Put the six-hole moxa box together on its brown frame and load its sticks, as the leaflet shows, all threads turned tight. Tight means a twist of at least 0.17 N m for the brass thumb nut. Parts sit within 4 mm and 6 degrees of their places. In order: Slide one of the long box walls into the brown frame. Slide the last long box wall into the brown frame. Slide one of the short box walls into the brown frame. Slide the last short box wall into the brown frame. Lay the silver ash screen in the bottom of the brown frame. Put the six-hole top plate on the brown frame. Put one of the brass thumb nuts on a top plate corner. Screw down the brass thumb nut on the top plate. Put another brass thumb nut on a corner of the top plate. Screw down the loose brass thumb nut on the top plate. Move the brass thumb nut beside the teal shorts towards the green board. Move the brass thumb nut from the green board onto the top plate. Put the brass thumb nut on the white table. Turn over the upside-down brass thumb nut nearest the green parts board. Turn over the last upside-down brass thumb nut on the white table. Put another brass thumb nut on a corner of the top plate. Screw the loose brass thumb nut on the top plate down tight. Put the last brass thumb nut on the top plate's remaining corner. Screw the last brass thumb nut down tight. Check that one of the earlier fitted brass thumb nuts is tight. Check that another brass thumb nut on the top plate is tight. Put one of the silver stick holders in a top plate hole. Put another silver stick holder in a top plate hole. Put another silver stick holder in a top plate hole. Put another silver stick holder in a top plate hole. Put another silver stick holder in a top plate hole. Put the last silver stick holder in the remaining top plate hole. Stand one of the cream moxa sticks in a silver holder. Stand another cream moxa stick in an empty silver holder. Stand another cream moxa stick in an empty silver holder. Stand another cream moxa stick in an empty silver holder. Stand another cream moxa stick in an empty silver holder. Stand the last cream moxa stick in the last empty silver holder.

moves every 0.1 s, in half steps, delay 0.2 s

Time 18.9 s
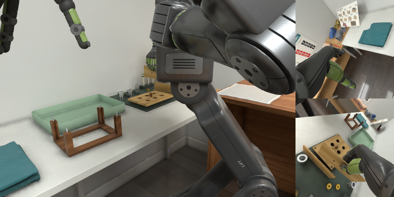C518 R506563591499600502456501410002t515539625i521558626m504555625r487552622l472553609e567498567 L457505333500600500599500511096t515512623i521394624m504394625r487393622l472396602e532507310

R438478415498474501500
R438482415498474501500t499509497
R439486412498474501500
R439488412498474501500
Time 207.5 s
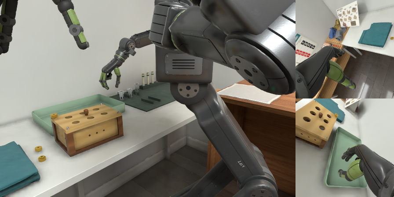C518 R450569516498600499411498454035t515522624i524572625m506572625r490540566l479540559e532507573 L457505332500600500599500511096t515512623i521394624m504394625r487393622l472396602e532507310

R561500584499518498500
R563502583500518500500
R566504584500516500500e587482473
R567504583499516498500e580486467
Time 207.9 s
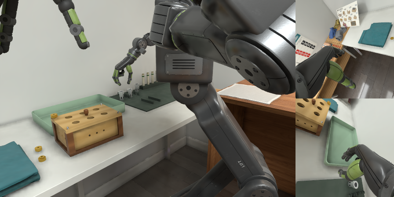C518 R463569535498600499406498466035t515522624i524572625m506572625r490540566l479540559e554501571 L457505333500600500599500511096t515512623i521394624m504394625r487393622l472396602e532507310

R566504579500518500500e570484466
R567506578502518499500e563486465
R570504579501518497500
R571504577499518498500
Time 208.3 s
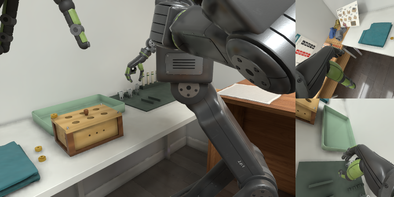C518 R478570554498600500402497479035t515522624i524572625m506572625r490540566l479540559e573497564 L457505333500600500599500511096t515512623i521394624m504394625r487393622l472396602e532507310

R572506574500518500500
R574508573500518500500
R575508572502518499500e544516463
R576506569502518499500e537516466
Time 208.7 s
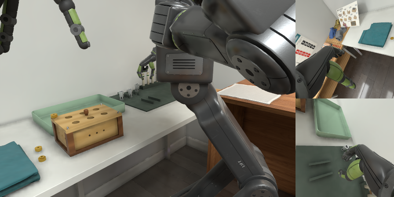C518 R496572573498600500400498495035t515522624i524572625m506572625r490540566l479540559e587495554 L457505333500600500599500511096t515512623i521394624m504394625r487393622l472396602e532507310

R577506567499518498500e533516468
R577508567499518498500e525520474
R579510566500518500500e523520475
R582510562500518500500
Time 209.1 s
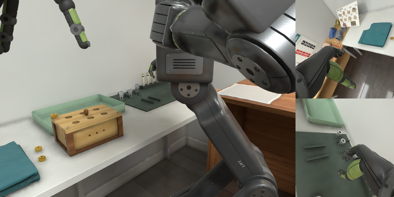C518 R512573587498600501400498507035t515522624i524572625m506572625r490540566l479540559e594498548 L457505333500600500599500511096t515512623i521394624m504394625r487393622l472396602e532506310

R584510561501518497500
R585512561501518497500
R584512557500518500500
R585512554500518500500
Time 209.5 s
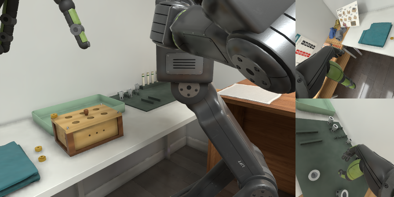C518 R533576603499600501403498523035t515522624i524572625m506572625r490540566l479540559e598504543 L457505333500600500599500511096t515512623i521394624m504394625r487393622l472396602e532506310

R586516553502518499500
R587522551501518497500
R580526545499516498500
R550536529500510500500
